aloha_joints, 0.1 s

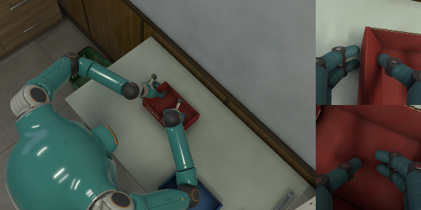R joints 55 32 -47 104 40 -81 126, 508 -37 26, 40 24 -88, 49 -87 -2, 21, tips 0 -19 146, 12 17 147, -12 20 147. L joints 55 41 -56 112 18 -80 170, 535 97 43, 70 -6 -72, 5 -99 13, 25, tips 0 22 144, 12 -21 146, -12 -20 146. Torso joints 476. Base. Camera 27 -365 1401, 30 27 -91, 76 -65 5
[0.957, 0.710, -0.985, 1.963, 0.320, -1.403, 2.968, 0.20, 0.000, 0.022, 0.144, 0.012, -0.021, 0.146, -0.012, -0.020, 0.146, 0.960, 0.565, -0.822, 1.810, 0.706, -1.421, 2.199, 0.16, 0.000, -0.019, 0.146, 0.012, 0.017, 0.147, -0.012, 0.020, 0.147, 0.476, 0.000, 0.000, 0.000]

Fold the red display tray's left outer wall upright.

[0.919, 0.672, -0.989, 1.946, 0.191, -1.422, 2.916, 0.15, 0.000, 0.018, 0.143, 0.012, -0.018, 0.145, -0.012, -0.017, 0.145, 0.948, 0.559, -0.825, 1.799, 0.709, -1.402, 2.200, 0.14, 0.000, -0.019, 0.146, 0.012, 0.018, 0.147, -0.012, 0.012, 0.146, 0.475, 0.000, 0.000, 0.000]
